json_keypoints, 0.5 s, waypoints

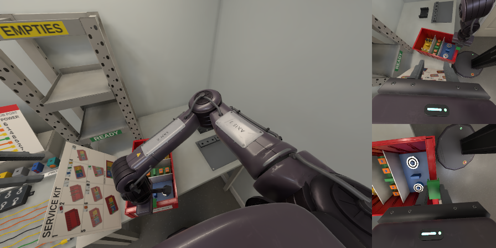R 315 50 169, 0 0 -100, -97 23 0, 29. L 423 260 475, 22 -60 -77, -97 -7 -23, 50. Base. Head -24 45. Camera 129 -30 784, 64 -29 -71, -41 -91 0
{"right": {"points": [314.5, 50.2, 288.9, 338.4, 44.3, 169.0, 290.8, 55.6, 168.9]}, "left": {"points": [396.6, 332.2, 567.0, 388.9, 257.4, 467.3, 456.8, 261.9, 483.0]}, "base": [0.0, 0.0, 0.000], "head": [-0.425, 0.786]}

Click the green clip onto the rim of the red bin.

{"right": {"points": [314.7, 49.0, 270.5, 324.7, 46.6, 150.5, 305.0, 51.3, 150.5]}, "left": {"points": [396.6, 331.3, 567.1, 389.4, 256.6, 467.2, 457.1, 261.1, 483.2]}, "base": [0.2, -0.3, 0.000], "head": [-0.422, 0.786]}
